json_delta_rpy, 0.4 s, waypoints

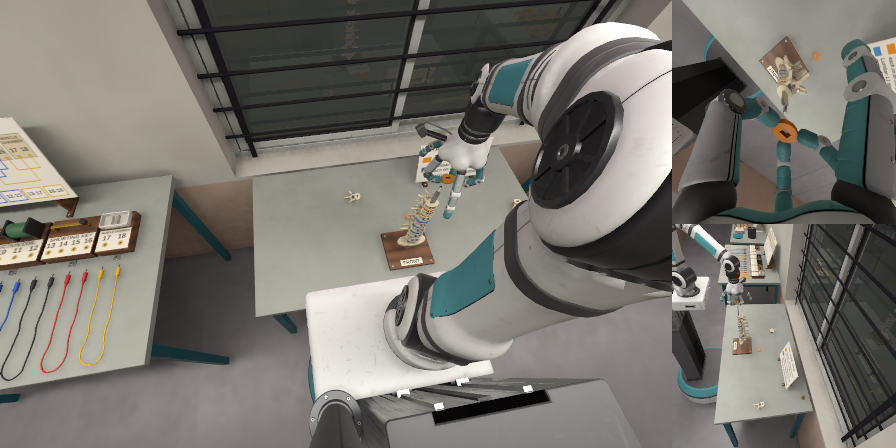R 380 -159 430, 0 0 -100, -1 -100 0, 29, tips 0 -21 132, 94 -30 143, 14 19 132, -14 18 132, -93 -30 143. Base. Camera 5 176 981, 47 -8 -88, -16 -99 0

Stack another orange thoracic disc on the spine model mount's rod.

{"arm": {"position": {"x": 2.3, "y": 4.2, "z": -34.8}, "rotation": {"roll": 0.0, "pitch": 0.2, "yaw": -5.4}, "grip": 0.09, "thumb": {"thumb_x": 0.0, "thumb_y": 2.0, "thumb_z": -1.4}, "index": {"index_x": 0.3, "index_y": -0.6, "index_z": -0.1}, "middle": {"middle_x": -3.0, "middle_y": -2.0, "middle_z": -2.0}, "ring": {"ring_x": 3.0, "ring_y": -1.0, "ring_z": -1.0}, "little": {"little_x": -0.4, "little_y": -0.3, "little_z": -0.3}}, "base": {"forward": 0.0, "left": -0.1, "turn_left": 0.0}}
